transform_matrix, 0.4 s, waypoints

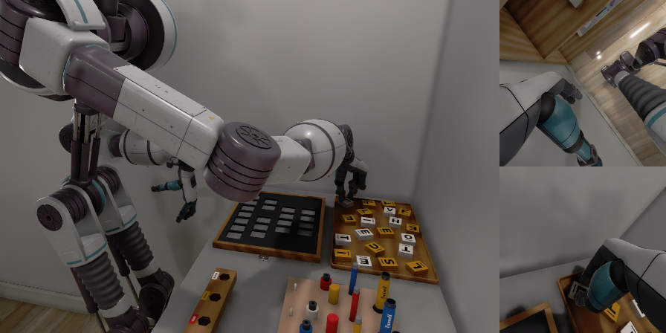R 685 262 861, -6 8 -99, 74 67 1, 7, tips 22 39 153, 24 78 155, 8 55 93. L 61 233 768, -77 10 -63, -63 -2 78, 119, tips 21 14 152, 30 -130 154, 6 -130 154. Base. Camera 603 -848 1374, -20 91 -36, 98 22 1
right matrix: -0.668 0.741 -0.063 0.685 0.737 0.671 0.084 0.262 0.104 0.010 -0.994 0.861; gripper: 0.007; thumb: 0.022 0.039 0.153; index: 0.024 0.078 0.155; middle: 0.008 0.055 0.093
left matrix: -0.068 -0.630 -0.774 0.061 -0.995 -0.017 0.101 0.233 -0.077 0.776 -0.625 0.768; gripper: 0.119; thumb: 0.021 0.014 0.152; index: 0.030 -0.130 0.154; middle: 0.006 -0.130 0.154
base: 0.000 0.000 0.000

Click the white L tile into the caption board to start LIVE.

right matrix: -0.669 0.741 -0.062 0.685 0.736 0.671 0.084 0.262 0.104 0.010 -0.994 0.855; gripper: 0.008; thumb: 0.022 0.038 0.153
left thumb: 0.021 0.013 0.152
